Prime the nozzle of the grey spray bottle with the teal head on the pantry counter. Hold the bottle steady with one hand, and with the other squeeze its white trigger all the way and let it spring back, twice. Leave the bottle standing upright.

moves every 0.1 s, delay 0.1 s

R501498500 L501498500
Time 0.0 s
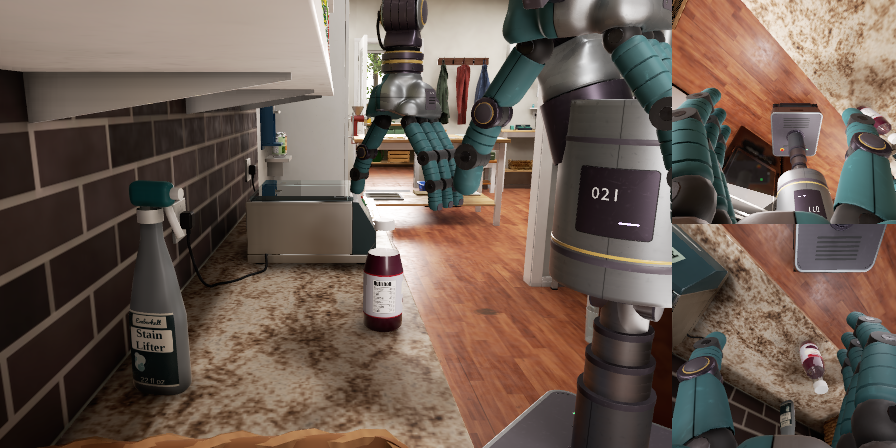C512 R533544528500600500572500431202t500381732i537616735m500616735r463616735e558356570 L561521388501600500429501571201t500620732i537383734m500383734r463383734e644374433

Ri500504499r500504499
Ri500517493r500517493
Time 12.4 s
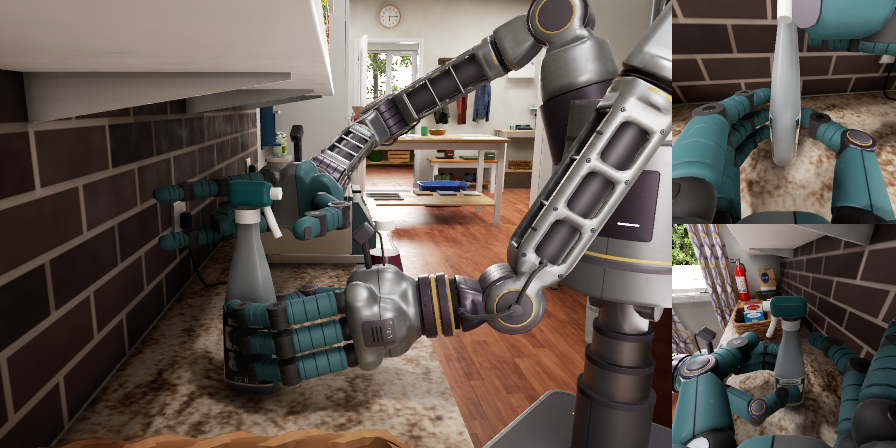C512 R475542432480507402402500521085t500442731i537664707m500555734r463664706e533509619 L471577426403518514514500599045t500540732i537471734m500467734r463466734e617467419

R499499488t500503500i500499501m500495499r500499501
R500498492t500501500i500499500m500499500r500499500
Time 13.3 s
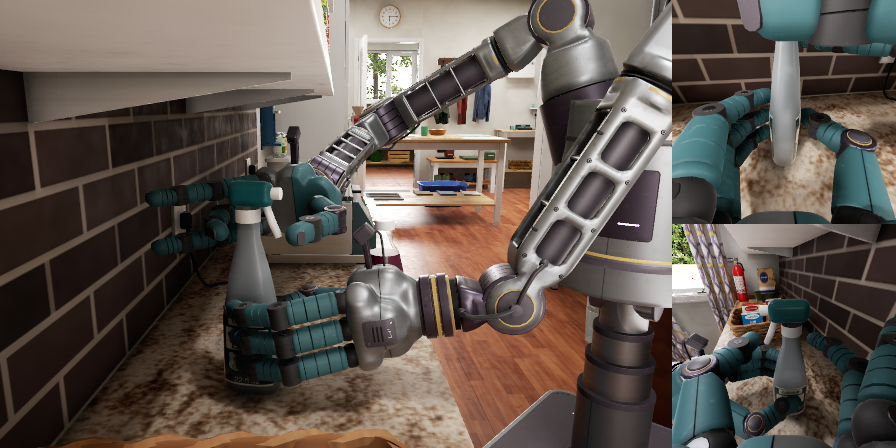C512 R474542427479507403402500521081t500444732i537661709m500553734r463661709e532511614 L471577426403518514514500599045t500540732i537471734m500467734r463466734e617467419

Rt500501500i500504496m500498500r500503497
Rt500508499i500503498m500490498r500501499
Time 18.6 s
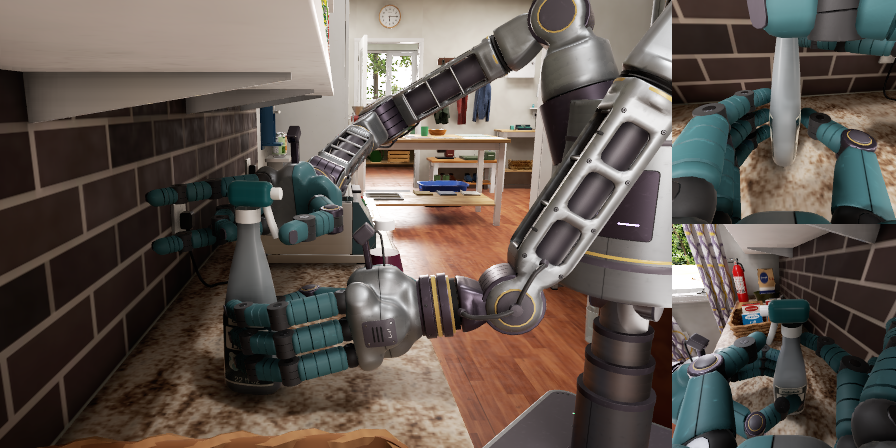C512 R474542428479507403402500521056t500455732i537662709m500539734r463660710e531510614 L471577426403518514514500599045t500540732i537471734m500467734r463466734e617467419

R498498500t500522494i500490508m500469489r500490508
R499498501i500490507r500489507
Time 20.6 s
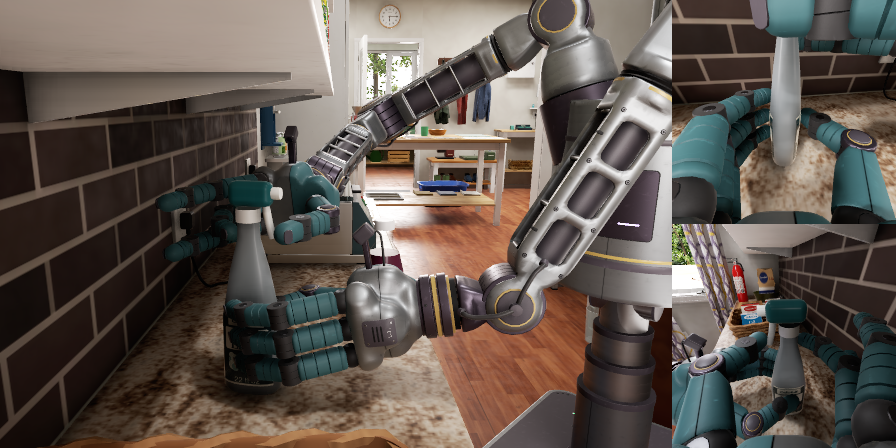C512 R473542428479507403402500521051t500456732i537626732m500536734r463625732e530509614 L471577426403518514514500599045t500540732i537471734m500467734r463466734e617467419

R504499500t500492500i500522487m500512500r500525486
Ri500524483m500509501r500521486
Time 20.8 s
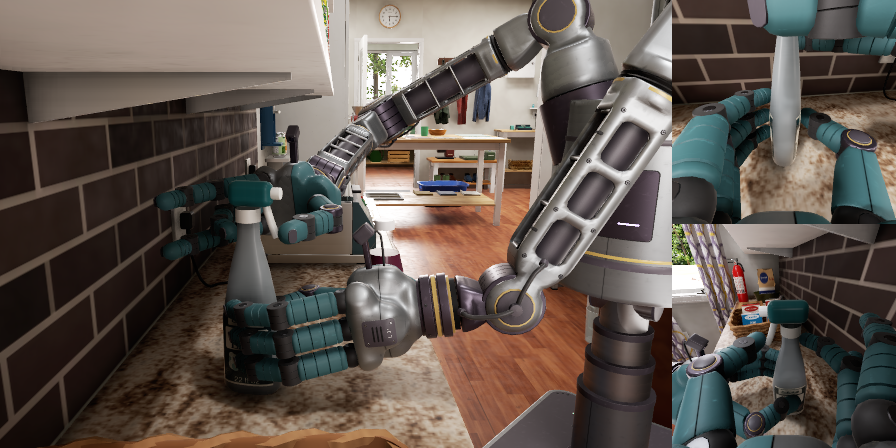C512 R474542428479507403402500521059t500453731i537638726m500540733r463637726e531510614 L471577426403518514514500599045t500540732i537471734m500467734r463466734e617467419

Rt500489500i500519486m500510501r500519486
R502497501t500491500i500514489m500504501r500514489
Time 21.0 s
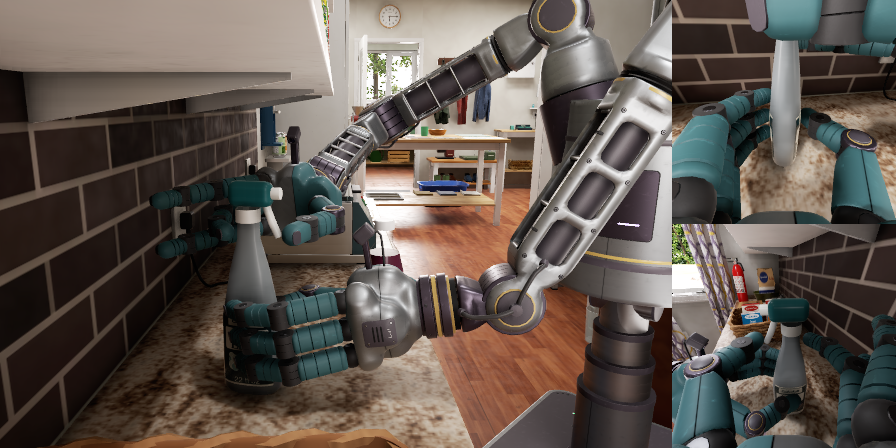C512 R474543428478507403402500522070t500449731i537652716m500547734r463650717e531510614 L471577426403518514514500599045t500540732i537471734m500467734r463466734e617467419

R503497503t500490500i500508493m500507501r500510492
R504497505t500497501i500505496m500505501r500505495
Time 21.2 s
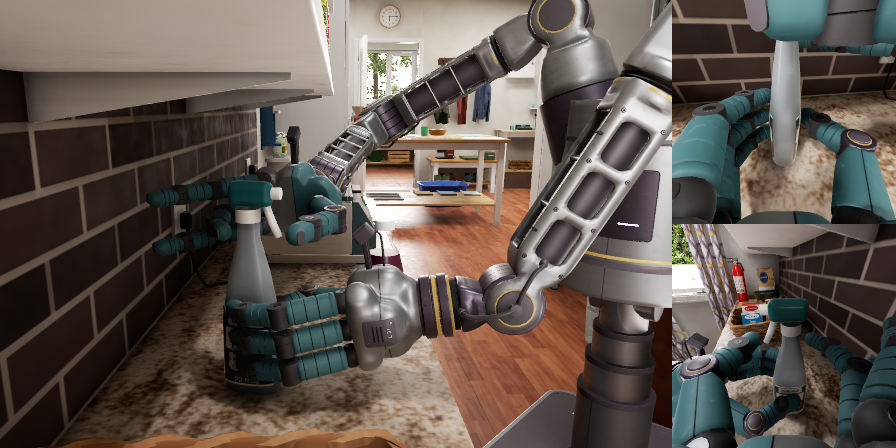C512 R474542428479507403402500521079t500443731i537660710m500550734r463660710e531510614 L471577426403518514514500599045t500540732i537471734m500467734r463466734e617467419

R504497510t500496500m500508500r500503497
R505497515t500499500m500504500
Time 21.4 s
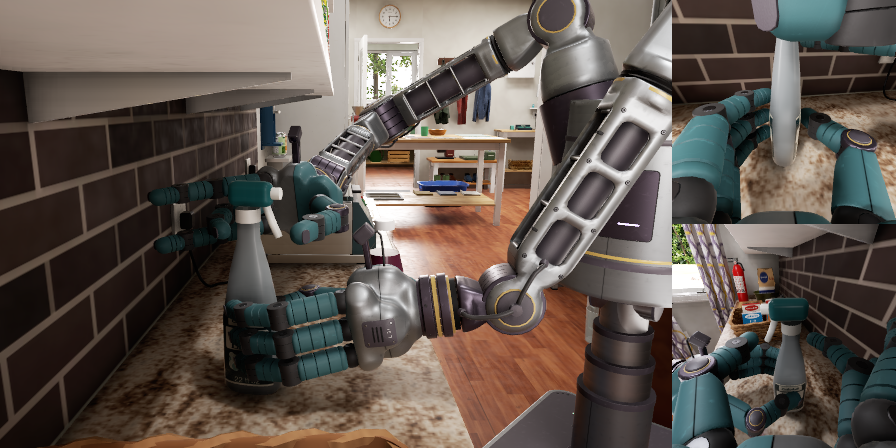C512 R475542430479507403402500522085t500440732i537664707m500554735r463662708e532510616 L471577426403518514514500599045t500540732i537471734m500467734r463466734e617467419

R506496521t500497500m500506500
R507496525
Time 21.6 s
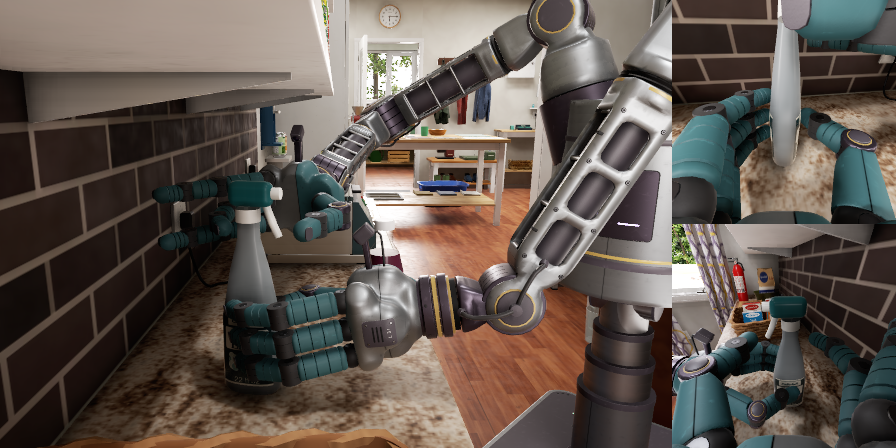C512 R476542434478507403402500522090t500439732i537664707m500557735r463664707e533510619 L471577426403517514514500599045t500540732i537471734m500467734r463466734e617467419

R508495528
R509494529
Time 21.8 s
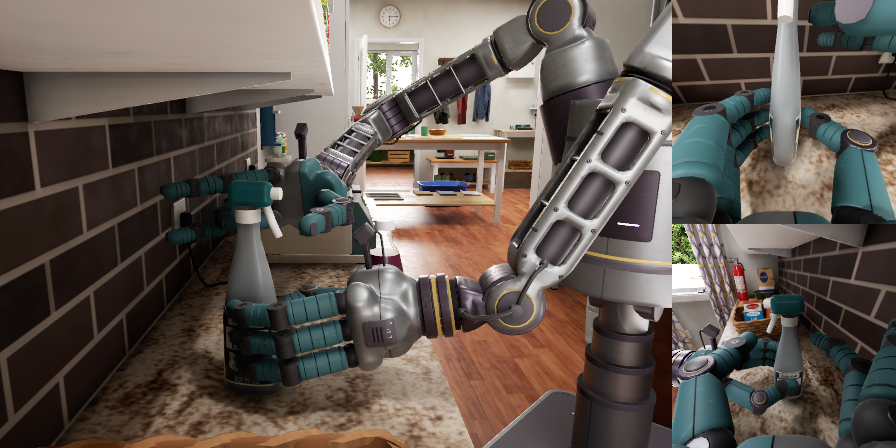C512 R477541439478507403402500522093t500438732i537664707m500560735r463664706e535509624 L471577426403517514514500599045t500540732i537471734m500467734r463466734e617467419

R509493529t500499500
R508491528
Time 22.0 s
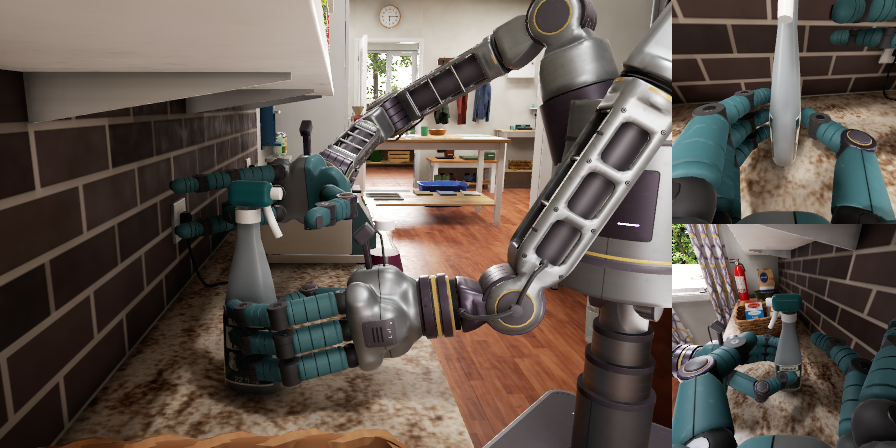C512 R478540446478507403403500522094t500437732i537664707m500560735r463664706e537507630 L471577426403517514514500599045t500540732i537471734m500467734r463466734e617467419

R507490525
R506491521
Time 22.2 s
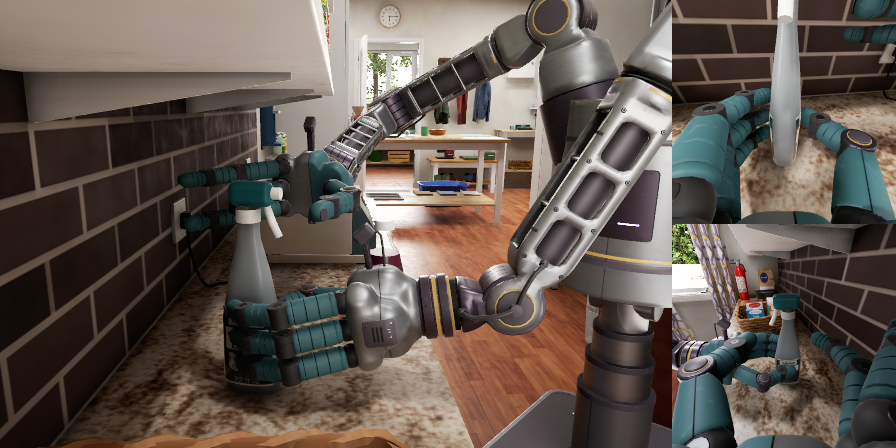C512 R480539452478507403403500522095t500437732i537664707m500560735r463664706e539504636 L471577426403517514515500599045t500540732i537471734m500467734r463466734e617467419

R505493515
R504494509
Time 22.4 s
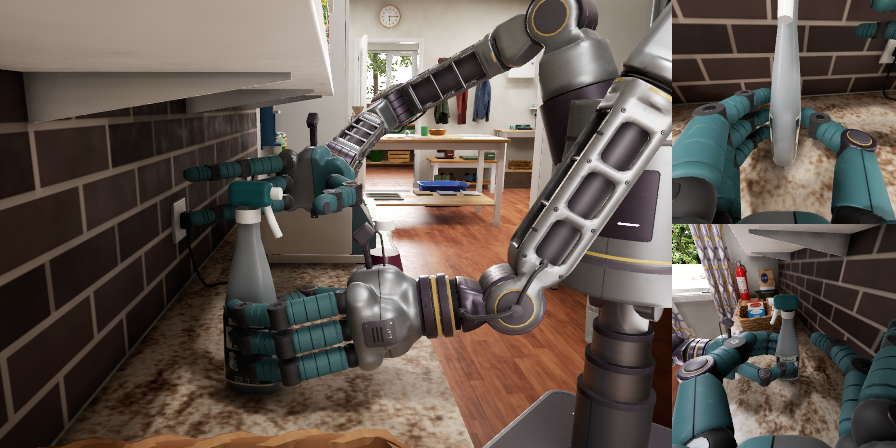C512 R481537456478507403402500522095t500437732i537664707m500560735r463664706e541501640 L471577426403517514515500599045t500540732i537471734m500467734r463466734e617467419

R502496504
hold
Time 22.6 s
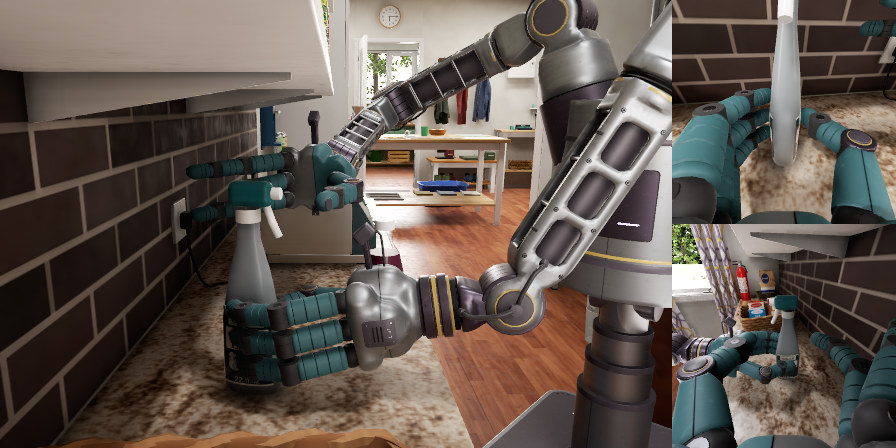C512 R481537458478507403402500522095t500437732i537664707m500560735r463664706e541500642 L471577426403517514514500599045t500540732i537471734m500467734r463466734e617467419

hold
hold
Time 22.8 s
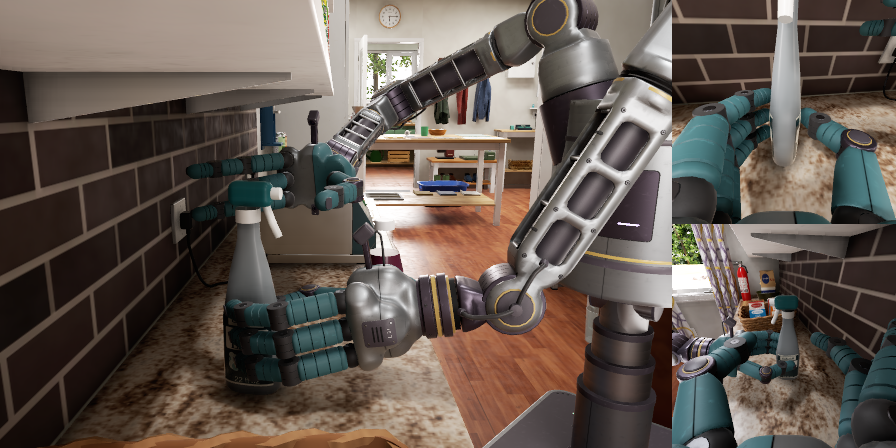C512 R481537458479507403402500521095t500437732i537664707m500560735r463664706e541499642 L471577426403518514514500599045t500540732i537471734m500467734r463466734e617467419

hold
R502497500
R503496500
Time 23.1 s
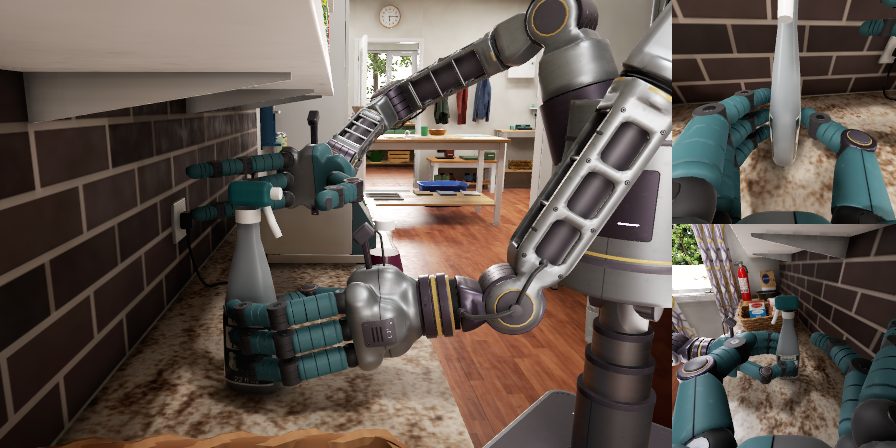C512 R481537458479507403402500521095t500437732i537664707m500560735r463664706e541499642 L471577426403518514514500599045t500540732i537471734m500467734r463466734e617467419

hold
Lt500486496i500507498m500506499
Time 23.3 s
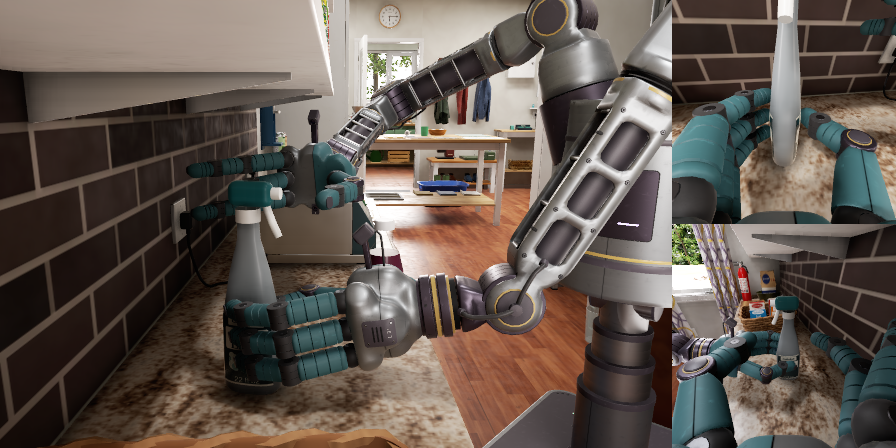C512 R481536458479507403402500521095t500437732i537664707m500560735r463664706e541499642 L471577426403518514514500599045t500540732i537471734m500467734r463466734e617467419

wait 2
L501494500
L498491500
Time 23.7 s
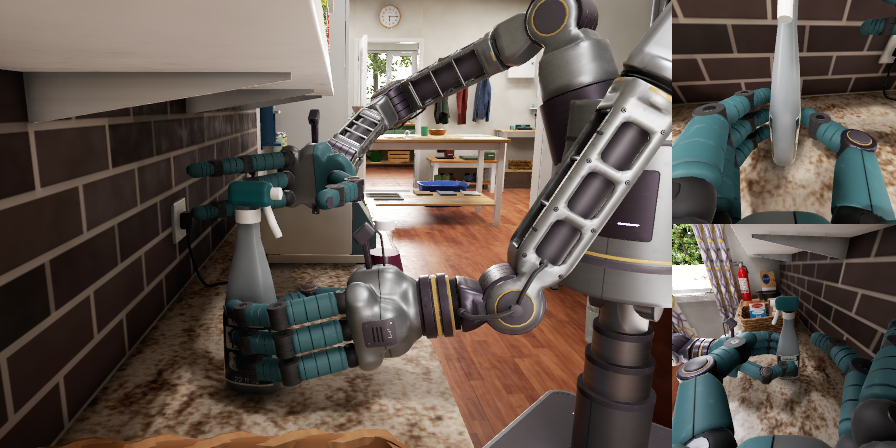C512 R481536458479507403402500521095t500437732i537664707m500560735r463664706e541499642 L471577426403518514514500599045t500540731i537471734m500467735r463466734e617467419

L491489500
L483489500
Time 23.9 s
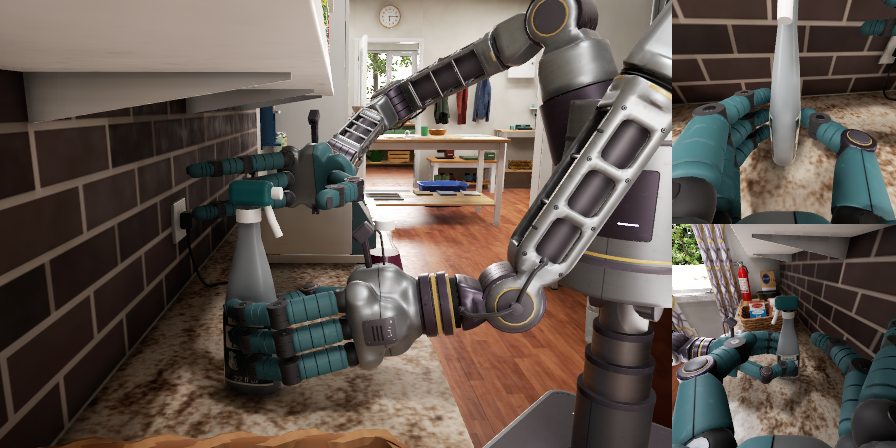C512 R481536458479507403402500521095t500437732i537664707m500560735r463664706e541499642 L471577426403518514514500599045t500540731i537471734m500467735r463466734e617467419

R502498500 L474492500
L467494500
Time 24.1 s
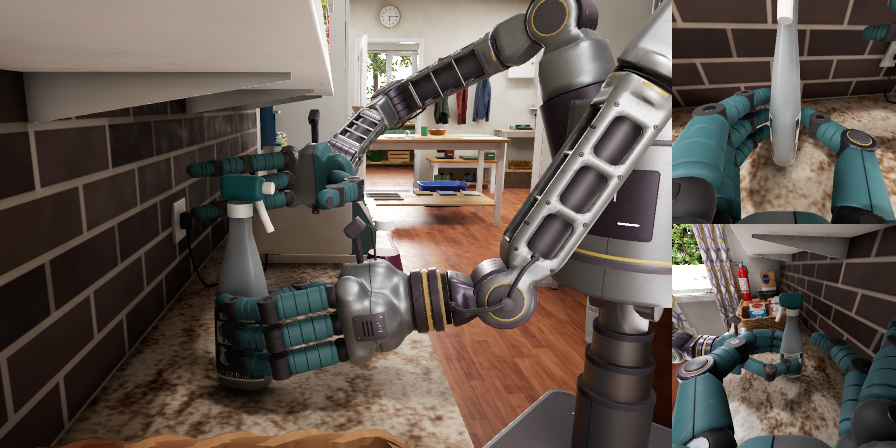C512 R481536458479507403402500521095t500437732i537664707m500560735r463664706e541499642 L467575426403517515515500599045t500540731i537471734m500467735r463466734e615467421

L462495500
L461495499
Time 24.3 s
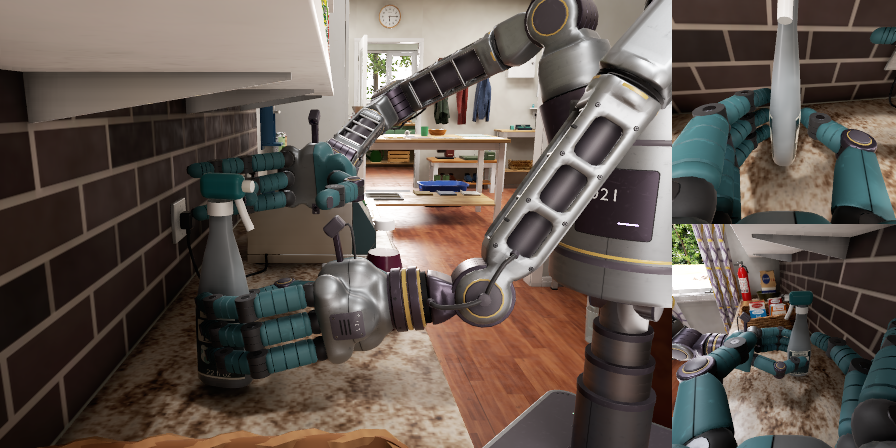C512 R481536458479507403402500521095t500437732i537664707m500560735r463664706e541499642 L460575426403517515516500599045t500540731i537471734m500467735r463466734e612470425

L465497500
L472498499
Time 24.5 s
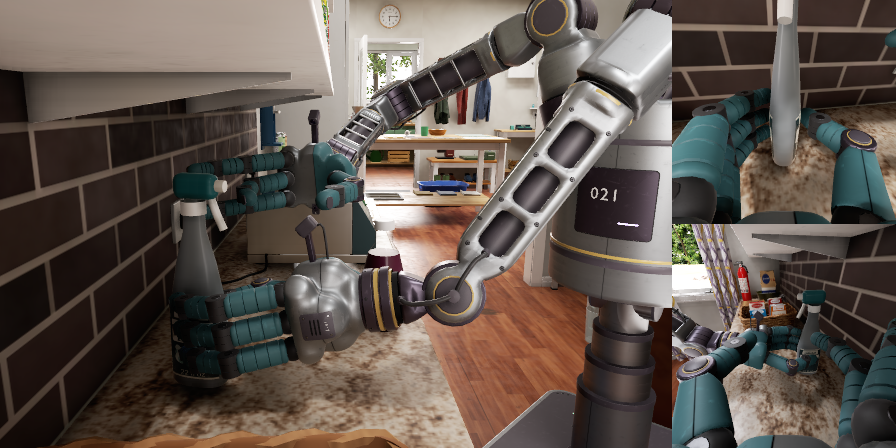C512 R481536458479507403402500521095t500437732i537664707m500560735r463664706e541499642 L451575426403517516516499599045t500540731i537471734m500467735r463466734e608475430

L481500499
L489501499
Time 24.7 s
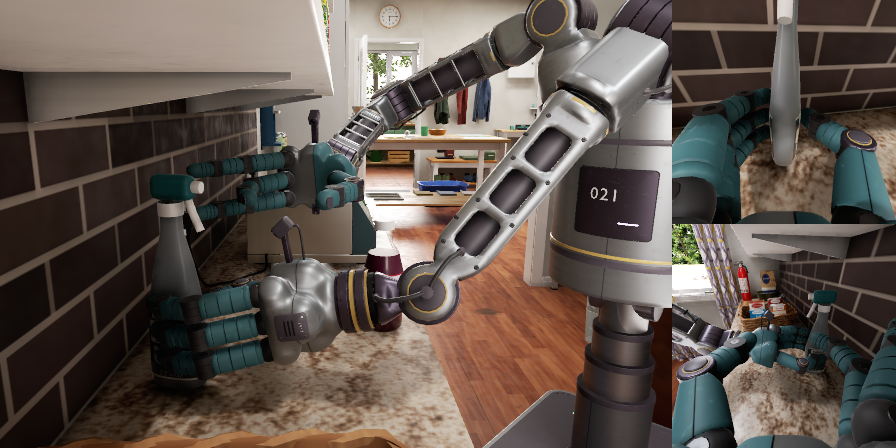C512 R481536458479507403402500521095t500437732i537664707m500560735r463664706e541499642 L444575426403518516516499599045t500540731i537471734m500467735r463466734e605481436

L496502500
L500501499
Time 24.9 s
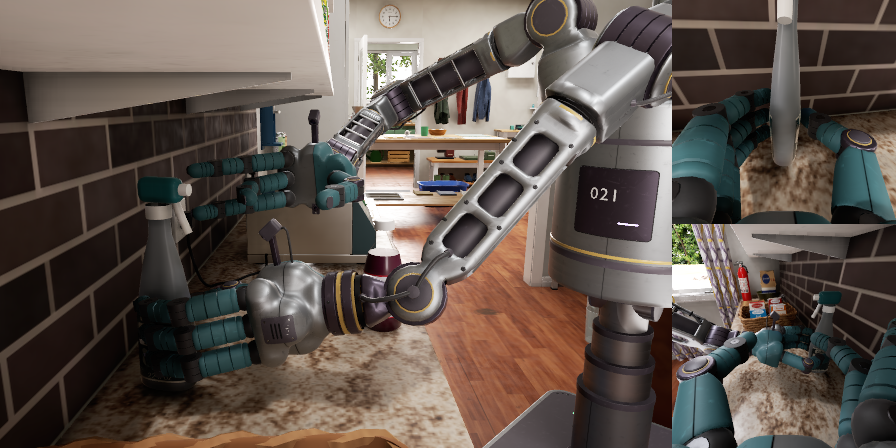C512 R481536458479507403402500521095t500437732i537664707m500560735r463664706e541499642 L441576426403518516516500599045t500540731i537471734m500467735r463466734e604485439

hold
hold
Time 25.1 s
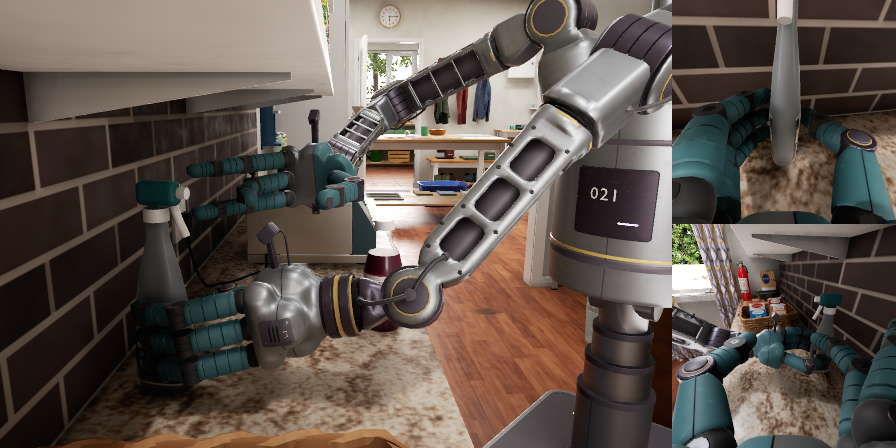C512 R481536458479507403402500521095t500437732i537664707m500560735r463664706e541499642 L440577426403518515515500599045t500540731i537471734m500467735r463466734e604487440

L502498500t500490497i500506498m500505499r500505499
Lt500497499i500502499m500502499r500502499
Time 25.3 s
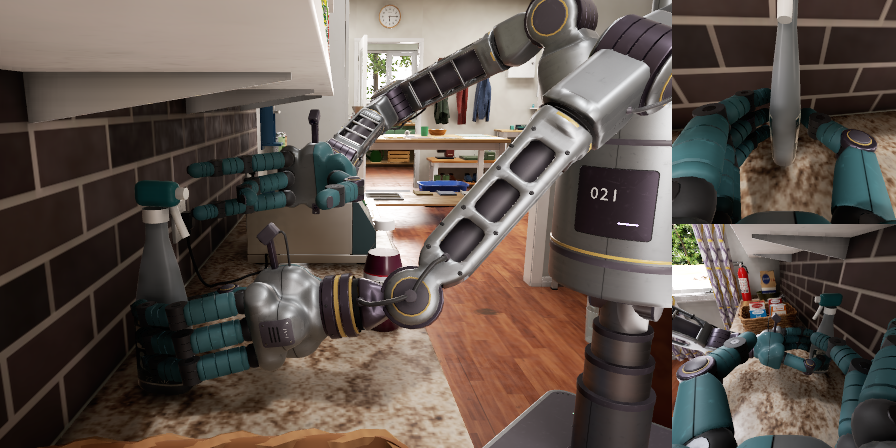C512 R481536458479507403402500521095t500437732i537664707m500560735r463664706e541499642 L440577426403517514515500599045t500540731i537471734m500467735r463466734e604487440

Lt500501500i500499500m500499500r500499500
Lt500501500i500499500
Lt500502500i500498500m500498500r500498500
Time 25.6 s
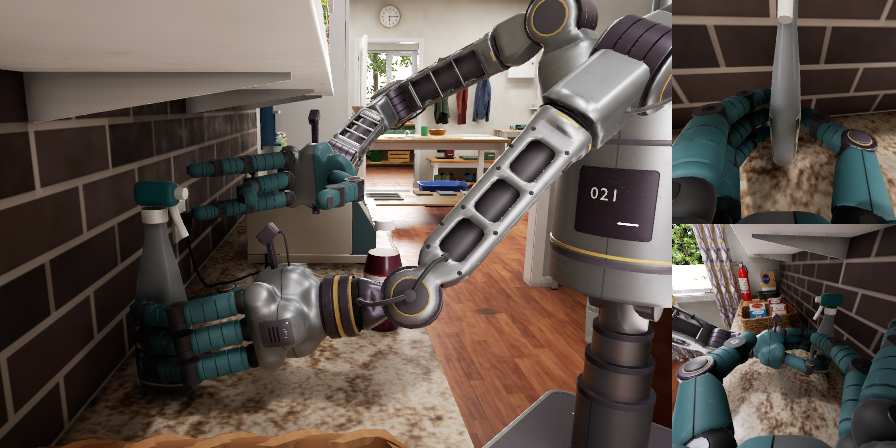C512 R481536458479507403402500521095t500437732i537664707m500560735r463664706e541499642 L440577426403518514514500599047t500542732i537470734m500466735r463465734e604487440

Lt500502500i500498500m500497500r500497500
Li500498500
hold
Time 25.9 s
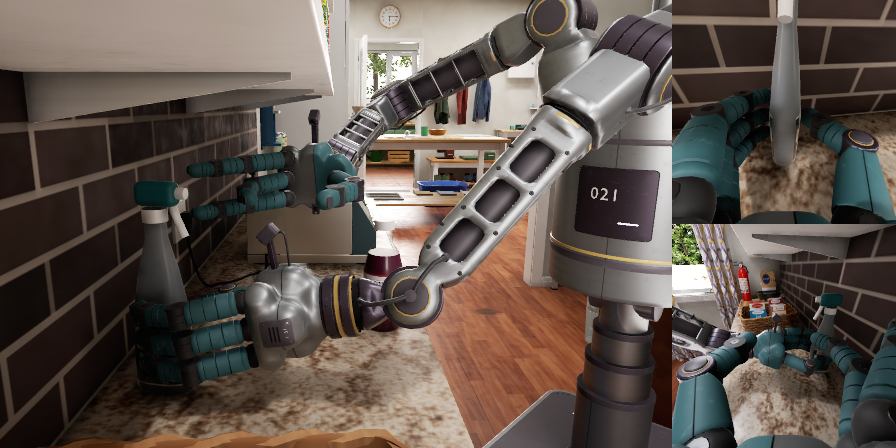C512 R481536458479507403402500521095t500437732i537664707m500560735r463664706e541499642 L440577426403518514514500599051t500543732i537468735m500464735r463463734e604487440

Lt500502500i500492500m500496500r500497500
Lt500502500i500491500m500495500r500496500
